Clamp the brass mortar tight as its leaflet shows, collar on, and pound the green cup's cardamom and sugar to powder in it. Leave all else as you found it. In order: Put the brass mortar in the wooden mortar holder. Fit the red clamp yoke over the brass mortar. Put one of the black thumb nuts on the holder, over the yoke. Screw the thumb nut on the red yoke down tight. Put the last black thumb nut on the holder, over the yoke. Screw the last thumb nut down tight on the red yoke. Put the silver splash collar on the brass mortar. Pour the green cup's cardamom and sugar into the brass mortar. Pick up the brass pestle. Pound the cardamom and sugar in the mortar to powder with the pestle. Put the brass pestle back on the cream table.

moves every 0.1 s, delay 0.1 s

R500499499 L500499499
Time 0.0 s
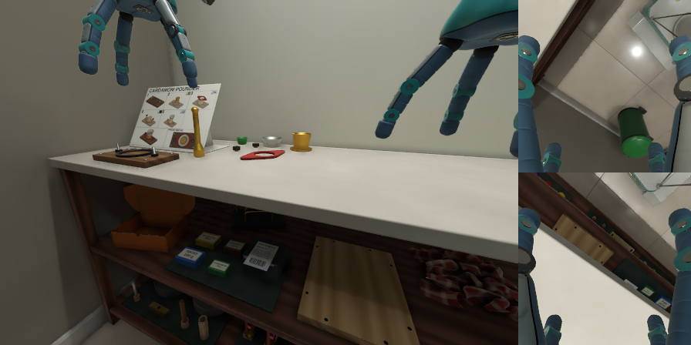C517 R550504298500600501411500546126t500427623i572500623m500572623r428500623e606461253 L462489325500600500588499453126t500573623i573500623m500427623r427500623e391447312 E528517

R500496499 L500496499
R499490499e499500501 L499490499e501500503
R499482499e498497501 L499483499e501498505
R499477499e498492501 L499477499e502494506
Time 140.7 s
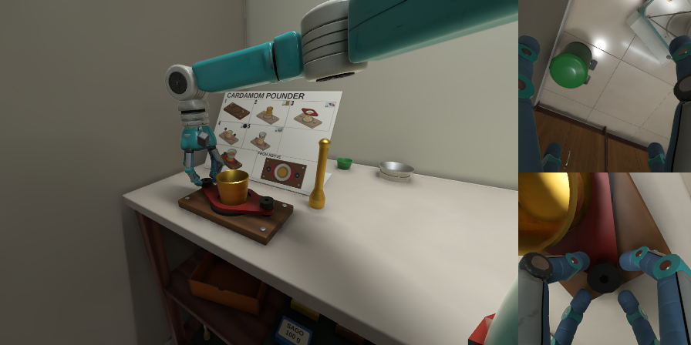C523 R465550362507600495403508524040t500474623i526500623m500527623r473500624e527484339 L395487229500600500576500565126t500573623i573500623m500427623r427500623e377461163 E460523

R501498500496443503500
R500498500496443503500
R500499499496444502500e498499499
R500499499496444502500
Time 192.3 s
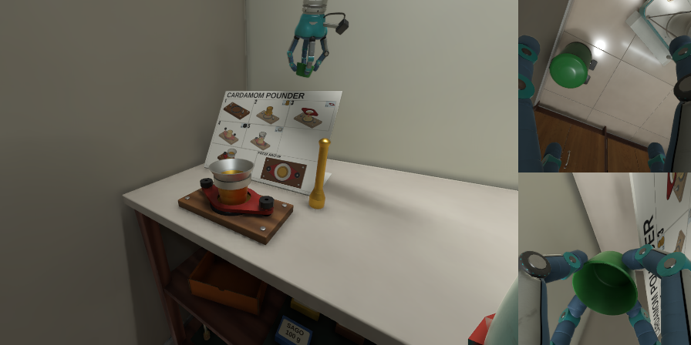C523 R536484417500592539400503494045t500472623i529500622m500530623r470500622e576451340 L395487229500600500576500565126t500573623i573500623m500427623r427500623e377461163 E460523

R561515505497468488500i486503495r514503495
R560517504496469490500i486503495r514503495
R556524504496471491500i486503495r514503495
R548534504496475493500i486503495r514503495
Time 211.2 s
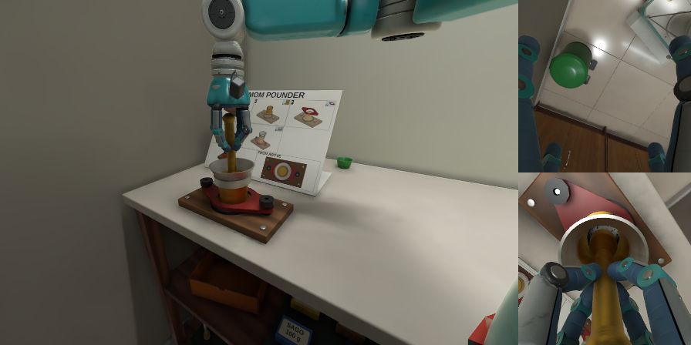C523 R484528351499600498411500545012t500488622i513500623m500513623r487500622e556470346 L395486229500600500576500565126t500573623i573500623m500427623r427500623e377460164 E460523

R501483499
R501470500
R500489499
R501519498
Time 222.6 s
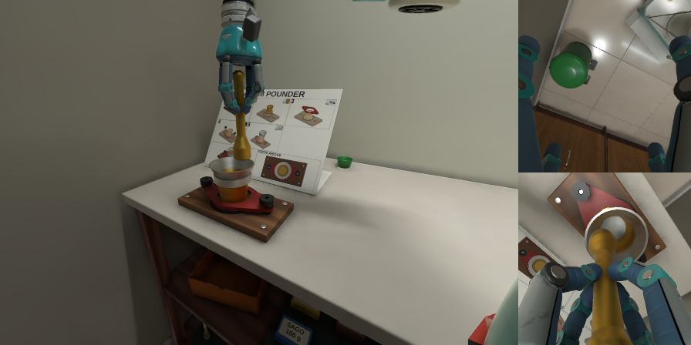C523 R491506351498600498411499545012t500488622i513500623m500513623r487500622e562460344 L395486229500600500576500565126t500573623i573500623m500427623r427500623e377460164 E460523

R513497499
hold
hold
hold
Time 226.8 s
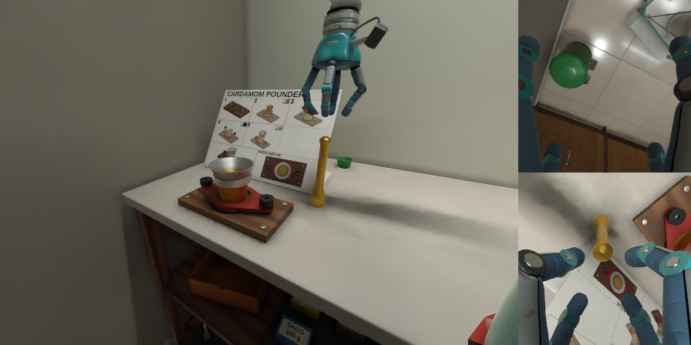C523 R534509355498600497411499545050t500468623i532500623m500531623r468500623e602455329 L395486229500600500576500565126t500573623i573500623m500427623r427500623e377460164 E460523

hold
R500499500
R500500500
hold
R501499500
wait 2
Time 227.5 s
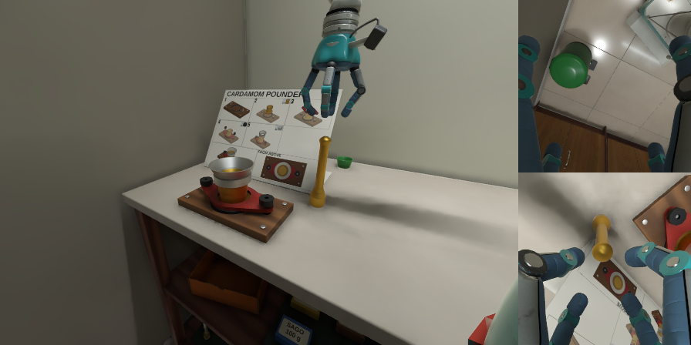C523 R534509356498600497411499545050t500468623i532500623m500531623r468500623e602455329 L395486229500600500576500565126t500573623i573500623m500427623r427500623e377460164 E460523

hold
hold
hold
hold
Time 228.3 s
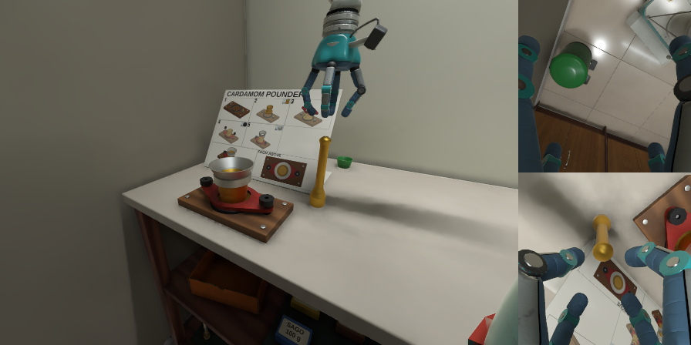C523 R534509356498600497411499545050t500468623i532500623m500531623r468500623e602455329 L395486229500600500576500565126t500573623i573500623m500427623r427500623e377460164 E460523

done
